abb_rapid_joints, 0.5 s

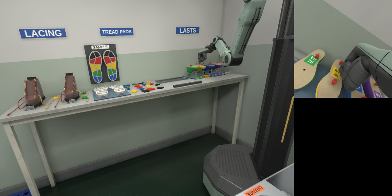R joints 71 19 101 24 -76 -19, 384 -551 958, 23 -8 -97, 67 -71 21, 0, tips 27 53 97, 23 57 149, 8 52 90, -13 49 80. Torso joints 671. Base. Camera 292 1085 1111, 38 -87 -31, -92 -38 -7
MoveAbsJ [71.1,19.3,100.8,23.7,-76.1,-19.0], vmax, fine, tool0;
g_MoveTo 0.0;
Set_thumb [27.4,52.6,96.5];
Set_index [23.2,57.0,148.8];
Set_middle [7.6,52.2,89.7];
Set_ring [-13.2,48.6,80.1];
Set_torso [671.2];
Set_base [0.0,0.0,0.0];

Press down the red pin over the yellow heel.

MoveAbsJ [70.5,21.0,97.3,23.5,-74.2,-19.3], vmax, fine, tool0;
Set_thumb [27.2,53.3,96.9];
Set_index [22.8,57.2,149.4];
Set_middle [7.6,52.0,89.8];
Set_ring [-13.2,48.3,80.2];
Set_base [0.1,0.0,0.0];
